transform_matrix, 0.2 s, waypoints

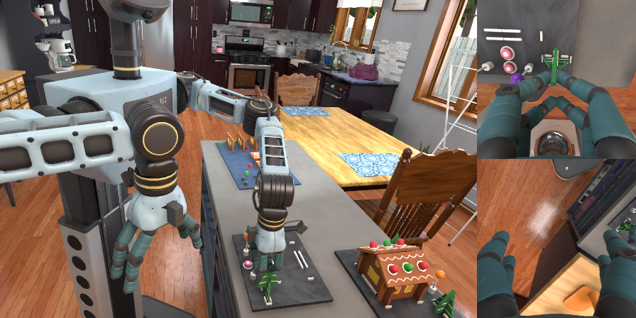R 332 -291 290, 0 0 -100, 36 93 0, 112, tips 19 -66 131, 19 66 131, -19 66 131, -19 -66 131. L 468 -70 115, 0 2 -100, 55 -84 -2, 0, tips 19 5 131, 19 -11 131, -19 -6 130, -19 6 130. Base. Camera 557 -601 653, -29 86 -43, 93 35 8
right matrix: -0.934 0.356 -0.003 0.332 0.356 0.934 0.000 -0.291 0.003 -0.001 -1.000 0.290; gripper: 0.112; thumb: 0.019 -0.066 0.131; index: 0.019 0.066 0.131; middle: -0.019 0.066 0.131; ring: -0.019 -0.066 0.131
left matrix: 0.836 0.549 -0.004 0.468 0.549 -0.836 0.022 -0.070 0.008 -0.021 -1.000 0.115; gripper: 0.000; thumb: 0.019 0.005 0.131; index: 0.019 -0.011 0.131; middle: -0.019 -0.006 0.130; ring: -0.019 0.006 0.130
base: 0.000 0.000 0.000

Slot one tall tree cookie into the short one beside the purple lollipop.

left matrix: 0.836 0.549 -0.004 0.468 0.549 -0.835 0.022 -0.070 0.008 -0.020 -1.000 0.108; thumb: 0.019 -0.005 0.126; index: 0.019 0.005 0.123; middle: -0.019 0.007 0.123; ring: -0.019 -0.007 0.123
